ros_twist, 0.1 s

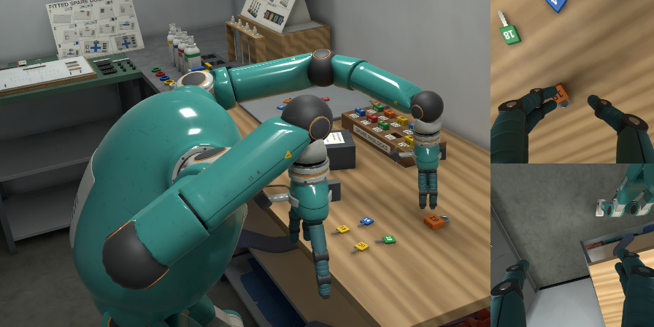R 202 -464 254, 0 0 -100, 0 100 0, 126, tips 0 -75 146, 12 74 147, -12 74 147. L 590 -32 65, 7 2 -100, 34 94 5, 45, tips 0 32 146, 12 -30 146, -12 -31 147. Base. Camera 25 -1228 818, 10 89 -45, 99 -15 -8

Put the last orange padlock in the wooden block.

right_twist: {linear: {x: 0.000, y: 0.000, z: 0.000}, angular: {x: 0.00, y: 0.00, z: 0.00}}
right_gripper: {position: 0.126}
right_thumb: {thumb_x: 0.000, thumb_y: 0.000, thumb_z: 0.000}
right_index: {index_x: 0.000, index_y: 0.000, index_z: 0.000}
right_middle: {middle_x: 0.000, middle_y: 0.000, middle_z: 0.000}
left_twist: {linear: {x: -0.024, y: -0.084, z: -0.053}, angular: {x: -0.08, y: 0.20, z: 0.75}}
left_gripper: {position: 0.046}
left_thumb: {thumb_x: 0.000, thumb_y: 0.000, thumb_z: 0.000}
left_index: {index_x: 0.000, index_y: 0.000, index_z: 0.000}
left_middle: {middle_x: 0.000, middle_y: 0.000, middle_z: 0.000}
cmd_vel: {linear: {x: 0.000, y: 0.000}, angular: {z: 0.00}}
